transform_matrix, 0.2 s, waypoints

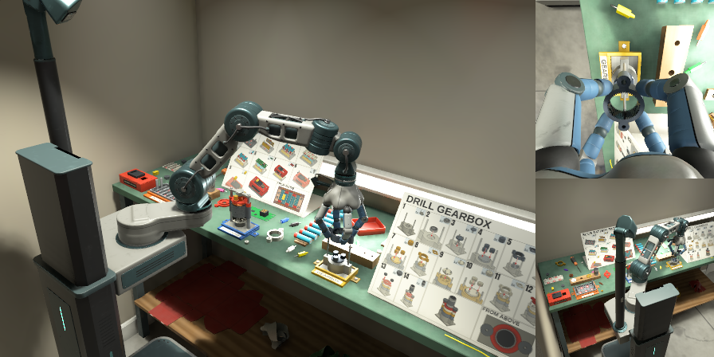R 374 -514 138, 0 -1 -100, 70 -72 0, 50, tips 0 -35 157, 34 0 157, 0 34 157, -36 0 157. Base. Camera -602 -1014 791, 72 56 -41, 62 -78 1
matrix: 0.715 0.699 -0.002 0.374 0.699 -0.715 -0.008 -0.514 -0.007 0.004 -1.000 0.138; gripper: 0.050; thumb: 0.000 -0.035 0.157; index: 0.034 0.000 0.157; middle: 0.000 0.034 0.157; ring: -0.036 0.000 0.157
base: 0.000 0.000 0.000

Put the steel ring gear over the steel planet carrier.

matrix: 0.719 0.696 0.001 0.374 0.696 -0.718 -0.007 -0.514 -0.004 0.006 -1.000 0.131; gripper: 0.036; thumb: 0.000 -0.024 0.153; index: 0.020 0.003 0.152; middle: -0.001 0.018 0.151; ring: -0.021 0.003 0.152
